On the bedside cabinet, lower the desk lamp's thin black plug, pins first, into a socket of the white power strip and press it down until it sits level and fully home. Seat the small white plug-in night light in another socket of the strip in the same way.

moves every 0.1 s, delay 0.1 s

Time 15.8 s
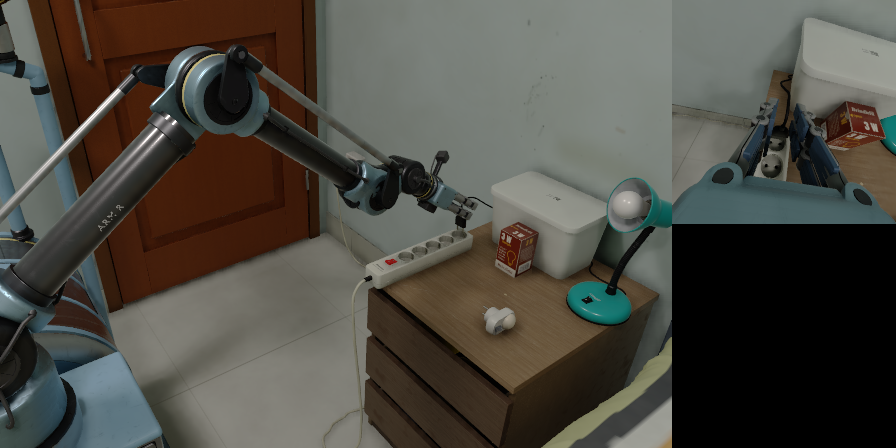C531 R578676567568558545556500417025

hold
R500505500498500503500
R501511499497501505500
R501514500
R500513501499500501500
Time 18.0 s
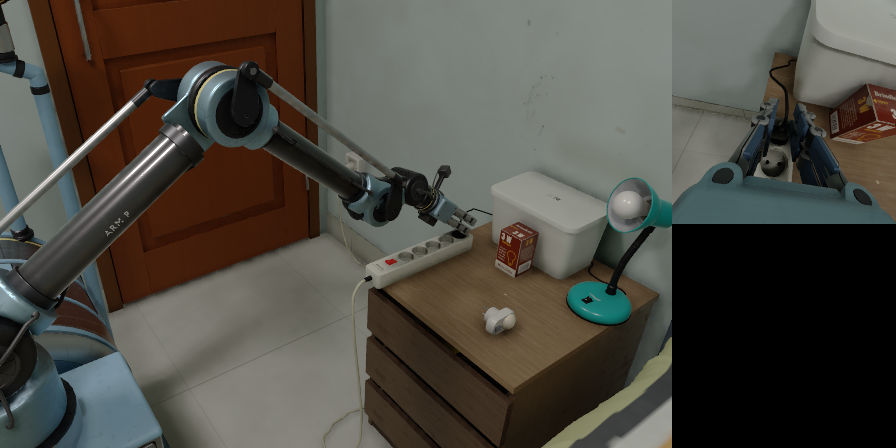C531 R578687567565562543555500416024

hold
hold
R499501501
R499503501500500500518
hold
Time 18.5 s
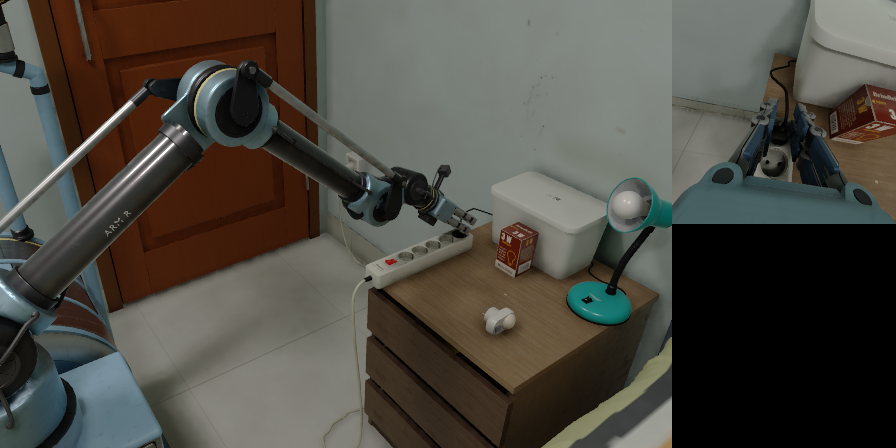C531 R578687567566562543555499416024

hold
R499500500
hold
hold
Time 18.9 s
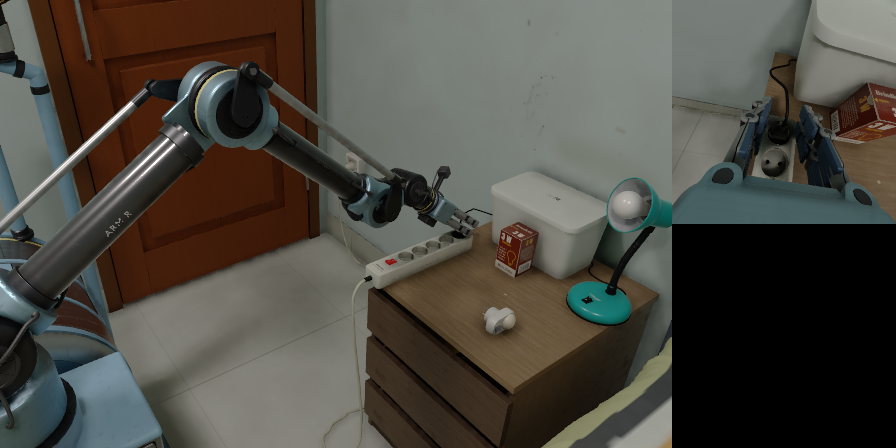C531 R578688567566562543555500416043

hold
R495490498
R491479494500500500503
R488470486501503503500
R489470479501506507506
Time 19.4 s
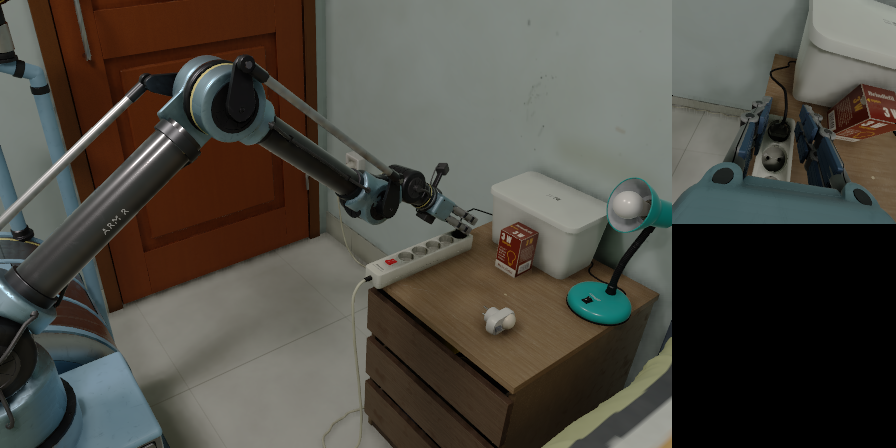C531 R576683566565562543555500416043

R495480476502510511500
R502493476502512513504
R505500476502513514500
R504501477503513514504
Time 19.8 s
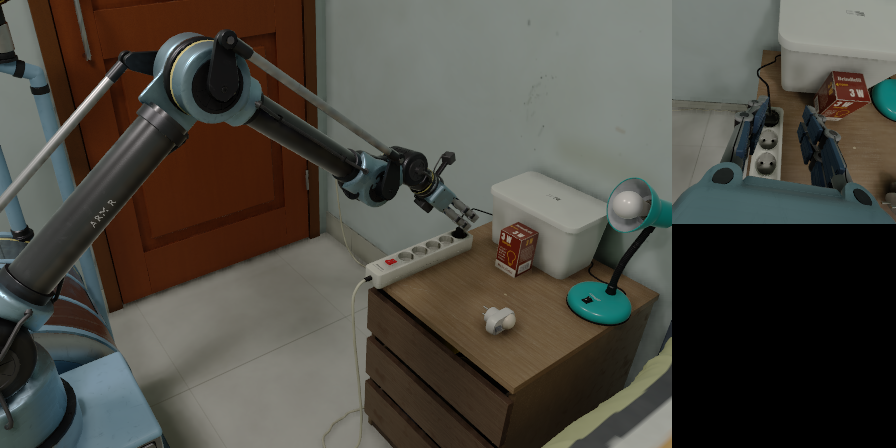C531 R574675556561570536543509410053

R505501477503513514500
R506501476502512514504
R505502477502512515500
R505502477502513515504
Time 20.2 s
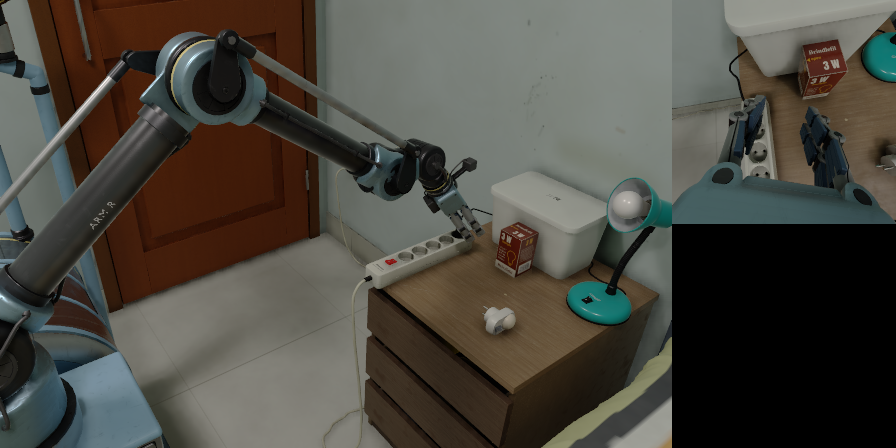C531 R576676546551581529523520405062

R505501477502513514500
R505501477503512514504
R505502476503512514500
R505501477502513514504
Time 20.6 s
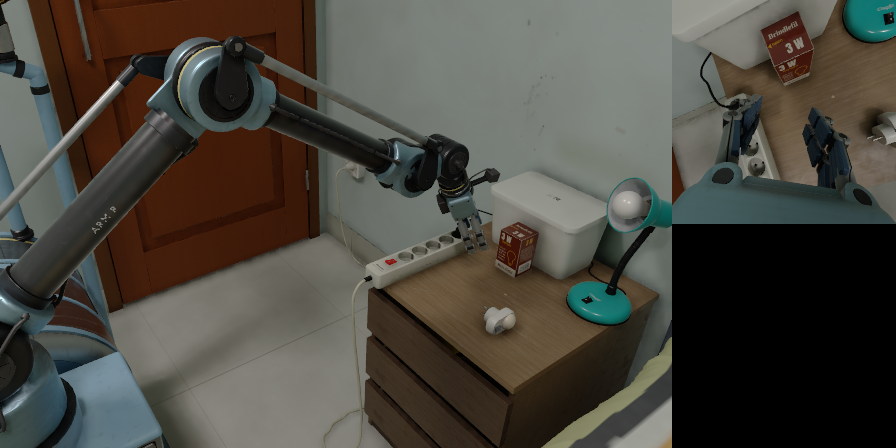C531 R579677536538589524500526403071

R504501477502513514500
R505501477502512514504
R505501476502512514500
R505501477502512514504
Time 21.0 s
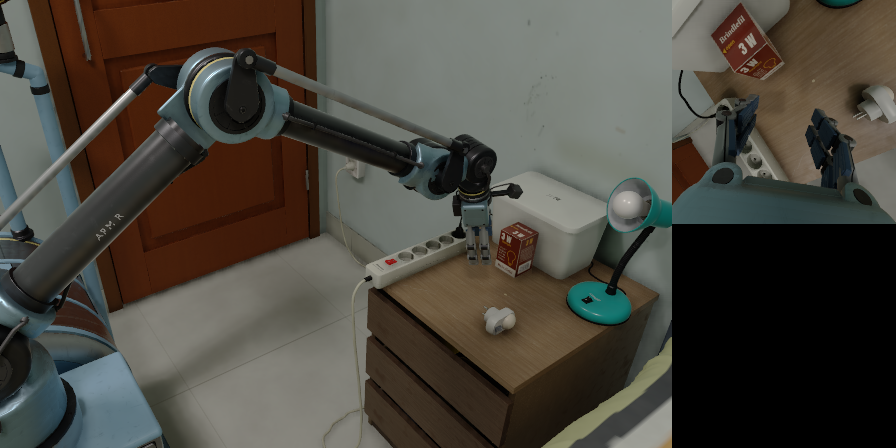C531 R581678526523595522476527407079

R505501477503513514500
R505501477503513514504
R505501477502512514500
R504501478502512514504
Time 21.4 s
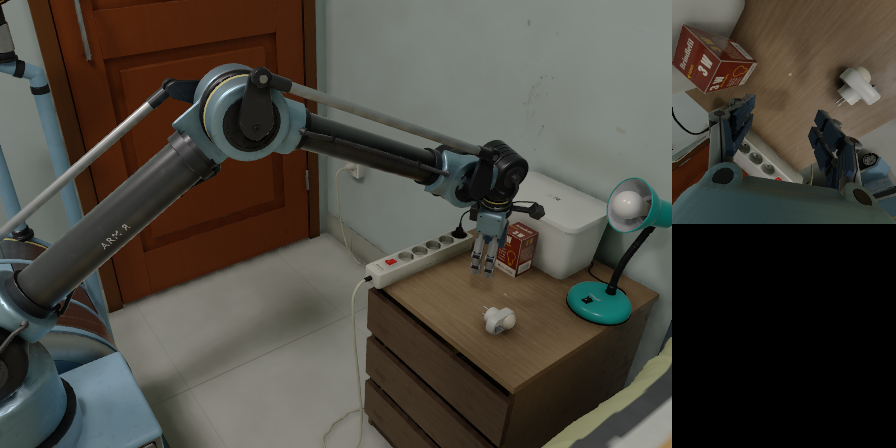C531 R583678515507597523454524414088

R505502476502513515500
R505504473503513515500
R508509467503512514500
R509513462502512513500
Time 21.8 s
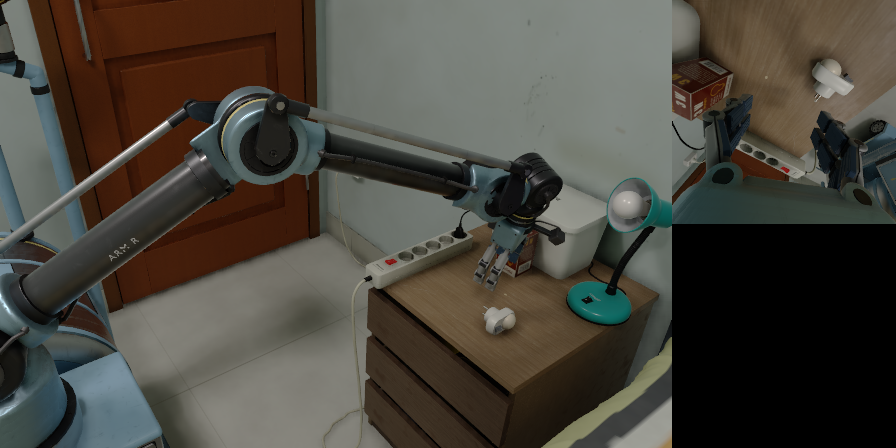C531 R585679505491596527435514426092

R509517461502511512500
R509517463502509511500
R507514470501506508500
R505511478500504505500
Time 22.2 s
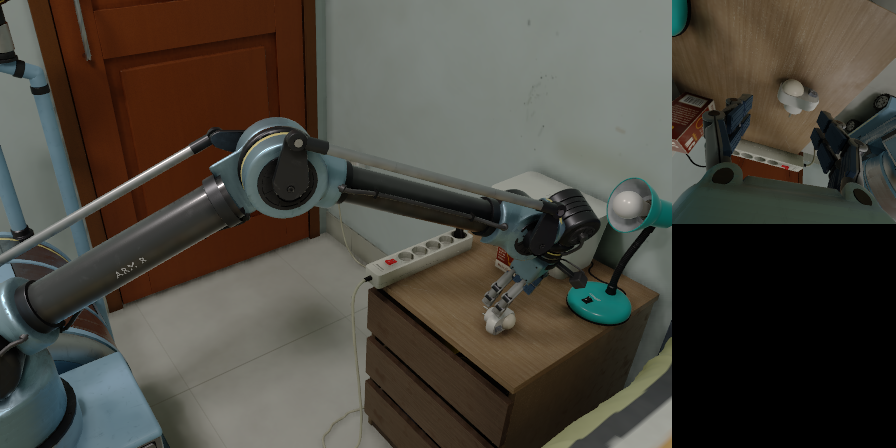C531 R589686489479592533422504437092

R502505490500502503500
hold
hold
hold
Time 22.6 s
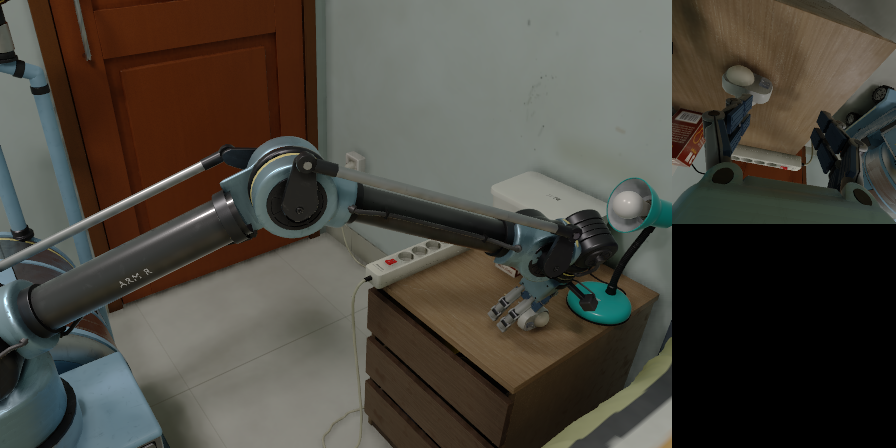C531 R590689483475591534420500440092

R508498500500503500500
R517496501500505500500
R526496501500507500500
R530497503500509499500
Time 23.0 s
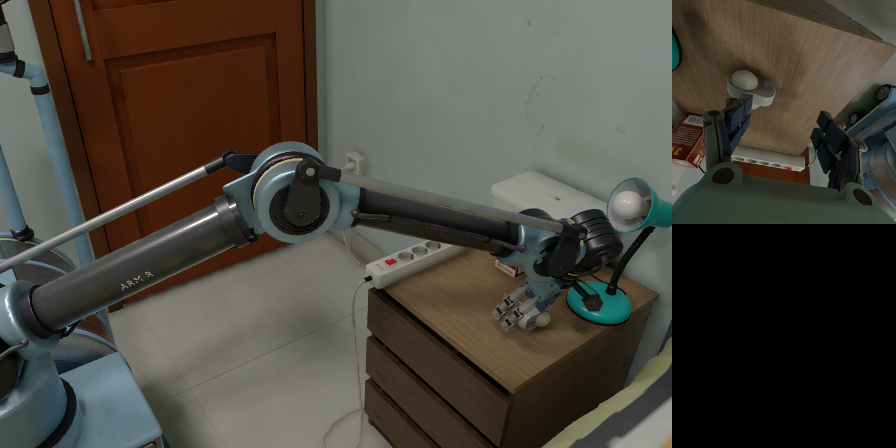C531 R594688483476591535418500443092

R531501502500509499500
R526505503500508500500
R514512504500505500500
R503517506500502499497
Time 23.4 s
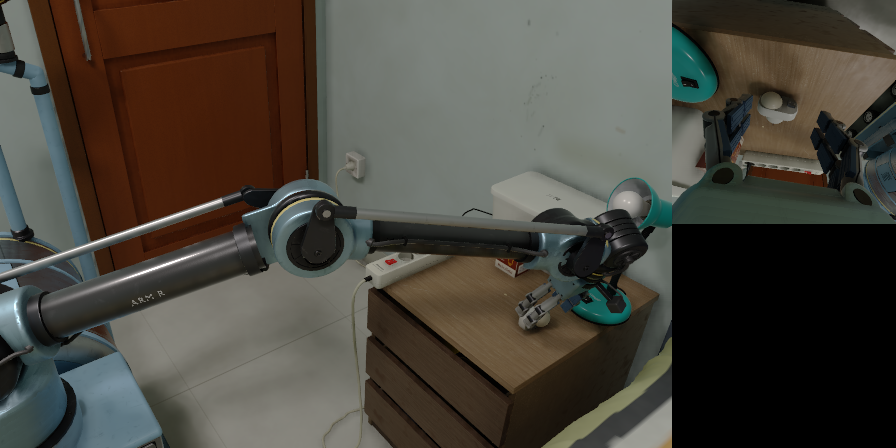C531 R607688483480591537411499454092

R498519506
R498520504
R498516502
R499511501
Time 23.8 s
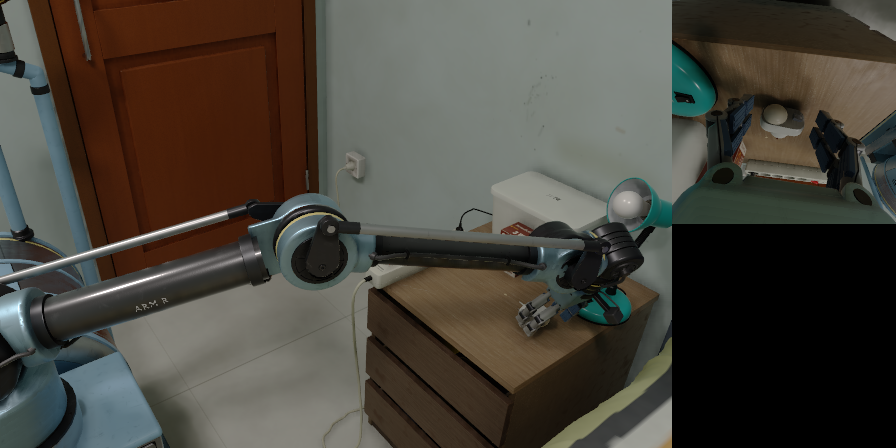C531 R607696485481591538411500455089

R499505500
hold
hold
R500499501
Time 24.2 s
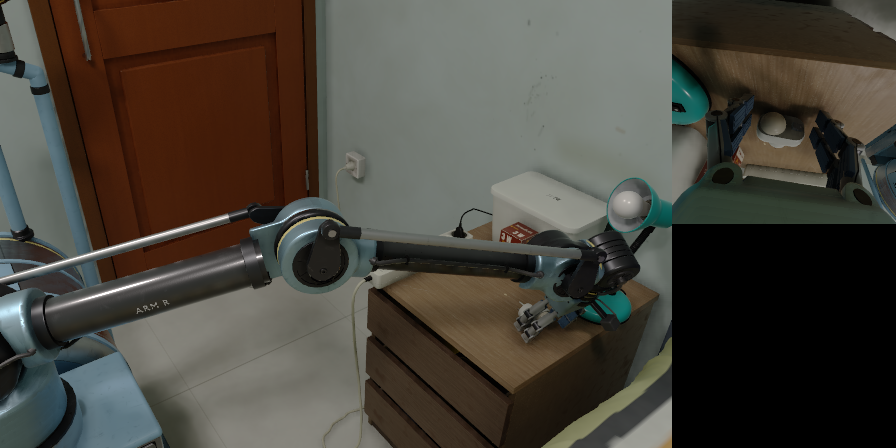C531 R607700485481591538411500455089

R500499501500500500460
R499499501500500500460
R499499500500500500460
R500499500500500500460
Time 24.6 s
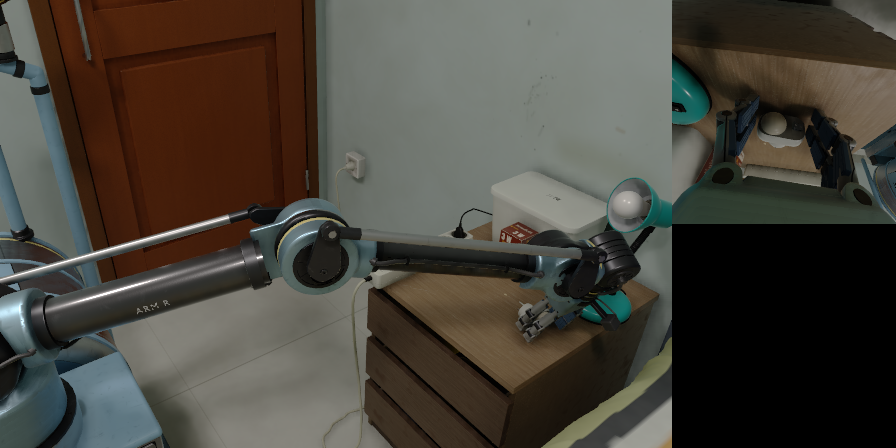C531 R607700485481591538411500455069

R499497501499500500490
R495488505496500498490
R491478510492500495490
R486472516487499492500
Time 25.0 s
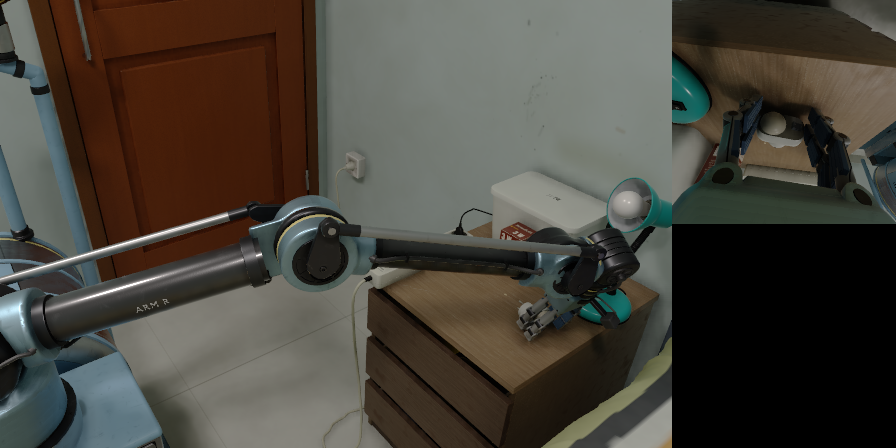C531 R606698486482592536411500455068

R483471520484499491500
R479475525483499490500
R477482526483498490500
R476487528483498490500
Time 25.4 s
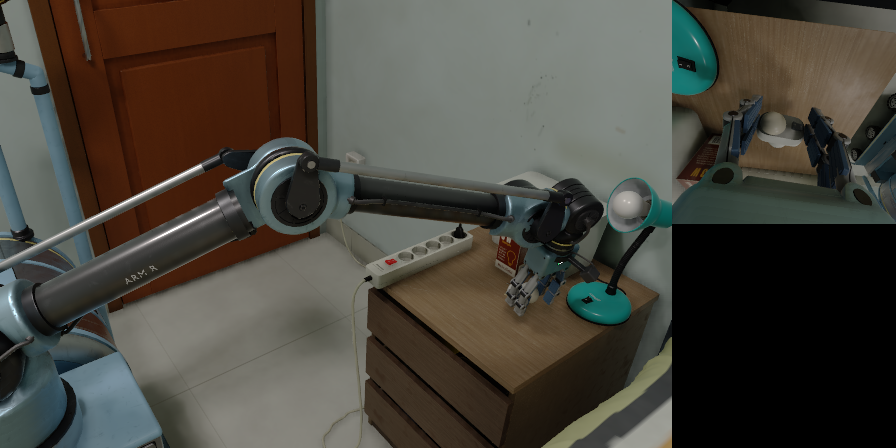C531 R600687494494599516411502454068

R475489528483499490500
R475489529483499490500
R475489529483499491500
R475490528483499491500
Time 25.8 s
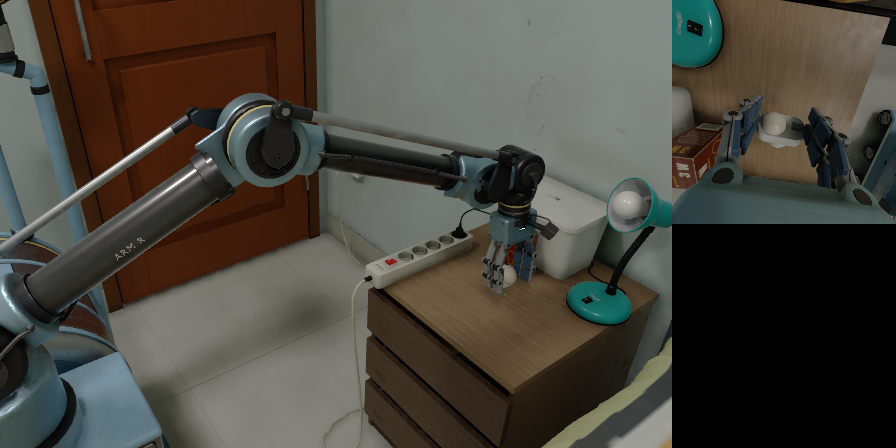C531 R590682505508599491413503451068

R475490528483499490500
R475490528483499490500
R476490529483499491500
R476490528483499491500
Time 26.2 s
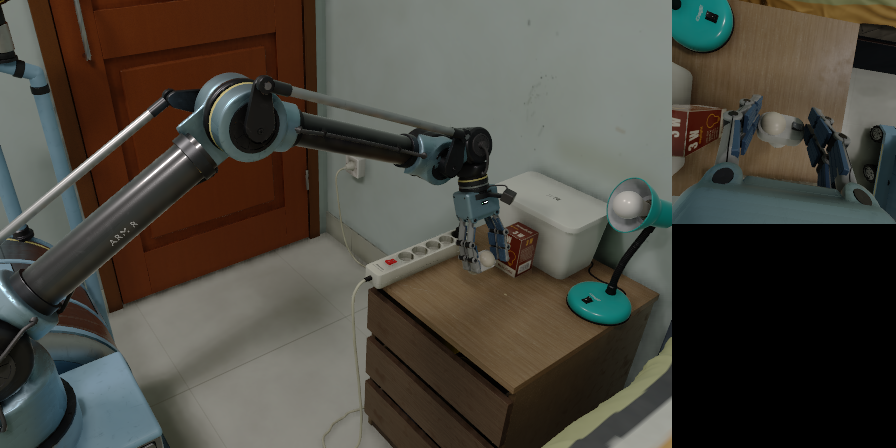C531 R579678517522592468414503449068

R475490529483499490500
R475490529483499490500
R475491529482499491500
R474494529483499491500
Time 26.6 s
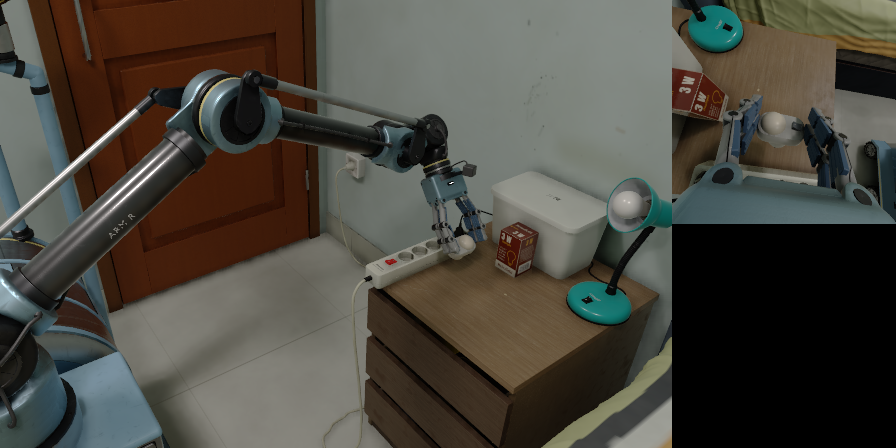C531 R569674528535578448415503447068

R472497531483499490500
R471503534483499490500
R470507535483500491500
R474509529486500493500
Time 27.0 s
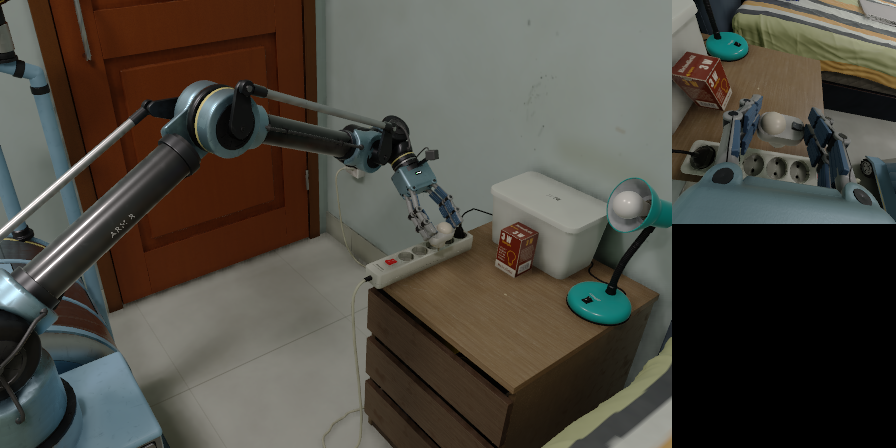C531 R558673541546557432416501445068

R481508522490500494500
R490505511495500497500
hold
hold
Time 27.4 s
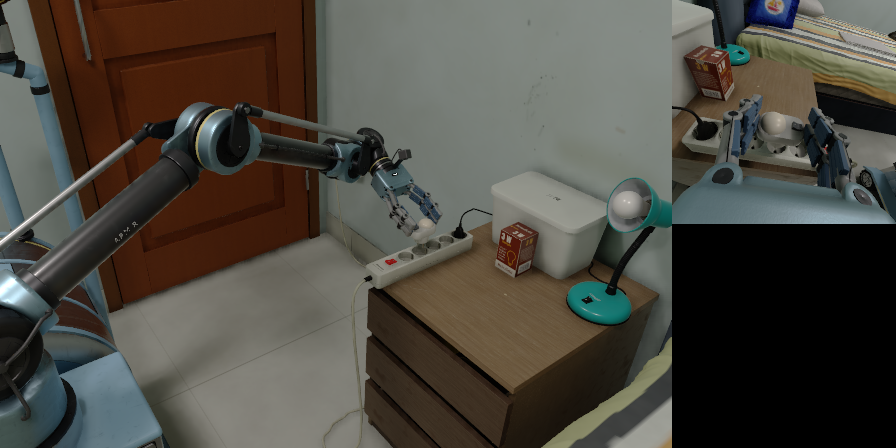C531 R549676551550542424417500445068

hold
R500503499500499500500
R500507498
R500509498
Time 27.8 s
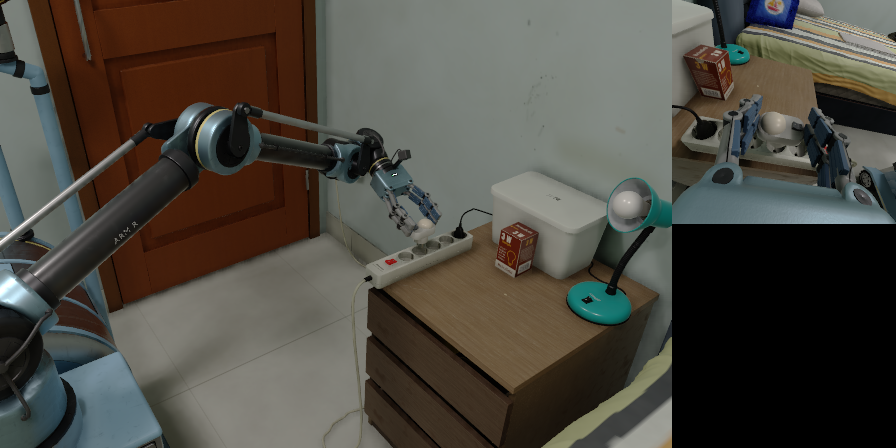C531 R549676550550542425417500444068

R500510499
R500510500
R500509501
R500508501
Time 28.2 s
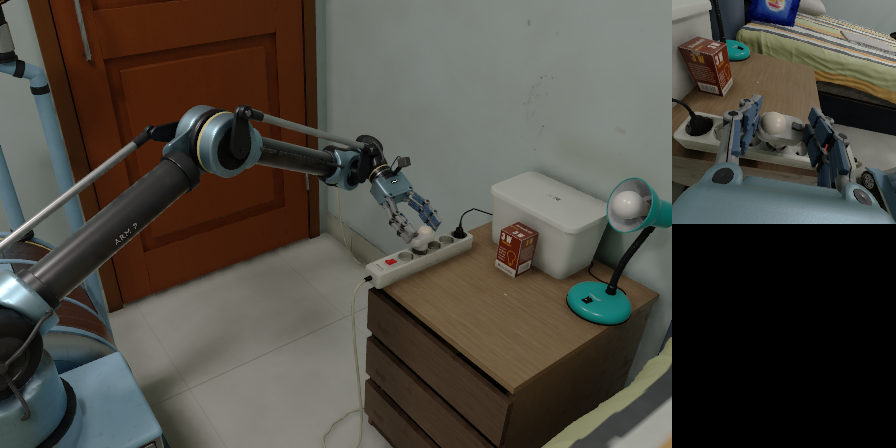C531 R550681550551542425417500444068

R500507500
R500507500
R500508500501500501500
R500510500
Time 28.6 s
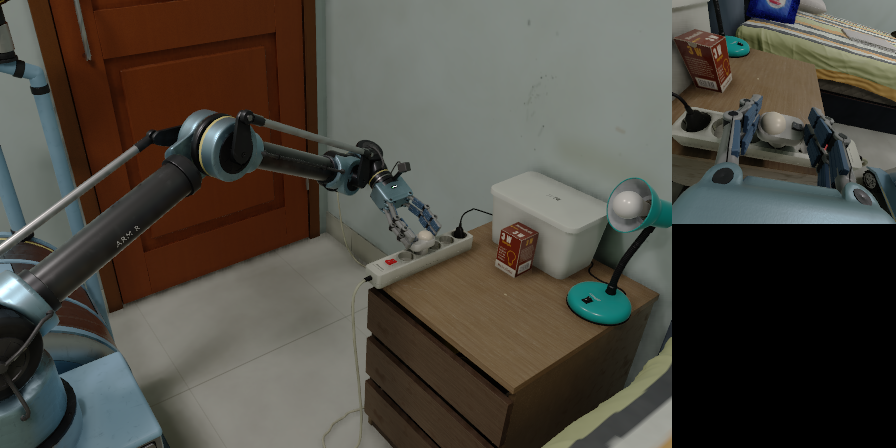C531 R550684549551542425417500444068

R500512500
hold
hold
hold
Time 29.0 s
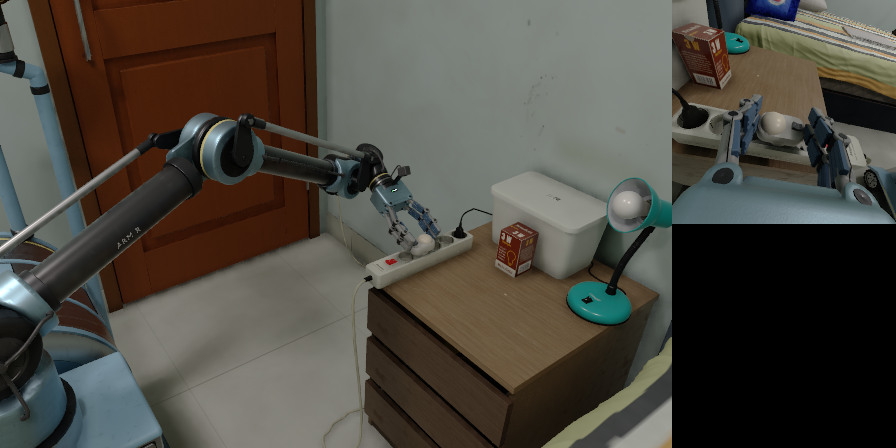C531 R550686549551542425417500444068

R500510500502500501500
R500513500
R500514500
hold
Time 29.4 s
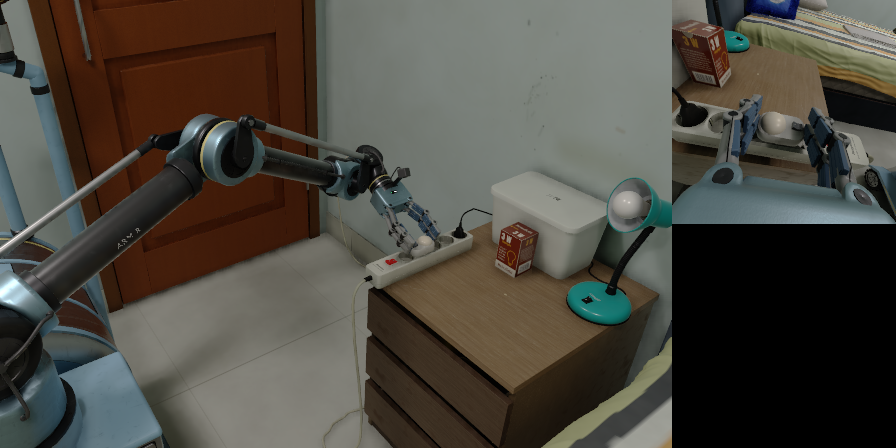C531 R550688549551542425417500444068

R500504500501500501500
R500498501500500500500
R499497501
hold
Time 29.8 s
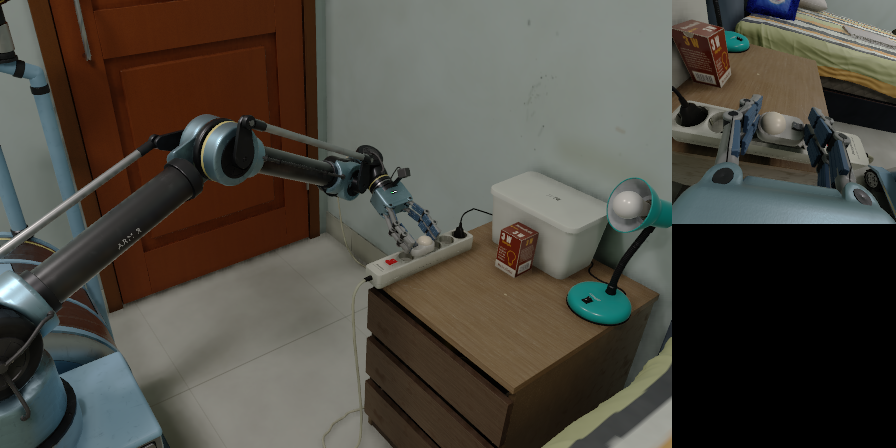C531 R550687550551542425417500444068

R499498501499500500500
R500498501
hold
hold
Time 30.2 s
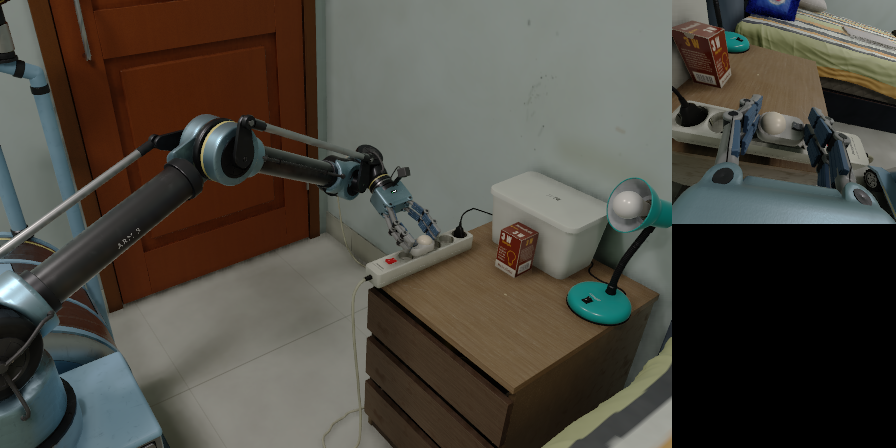C531 R550687550551542425417500444068

hold
R499501501
R499503501500500499517
hold
hold
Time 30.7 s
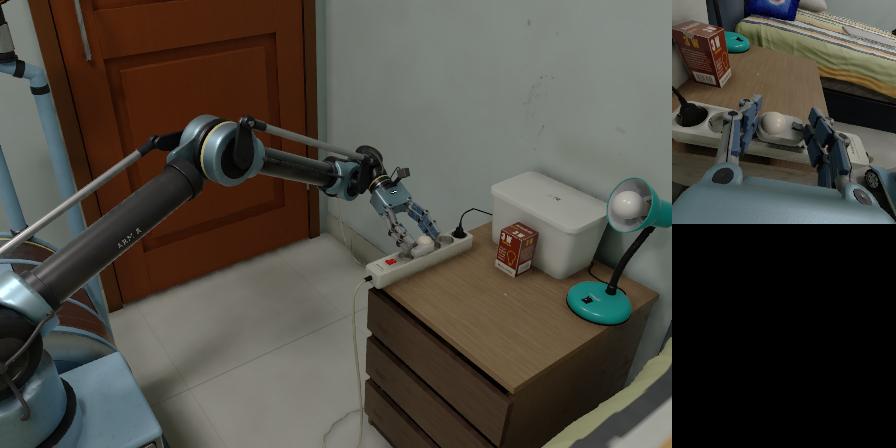C531 R550688550551542425417501444074

R500500500
R500499500
R499493502
R497484504
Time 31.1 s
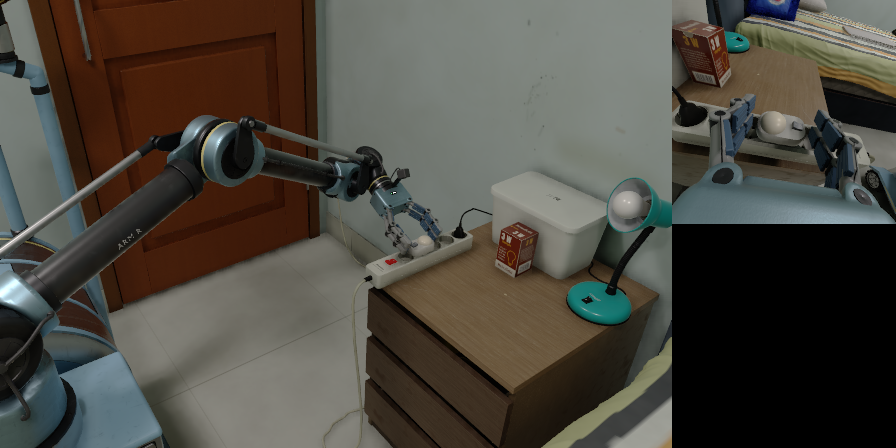C531 R550688550551542425417501444086

R495475506
R493469506
R490467507
R487468506
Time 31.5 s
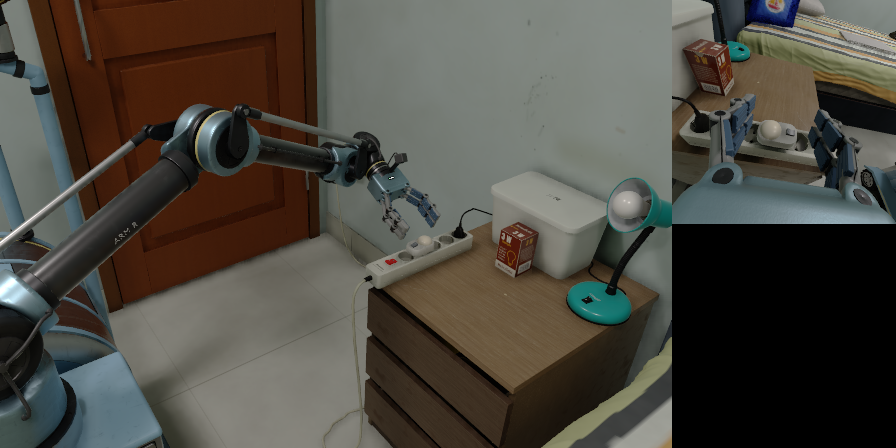C531 R547677552551542425417501444086

R486471506
R487474505
R489480504
R492486503
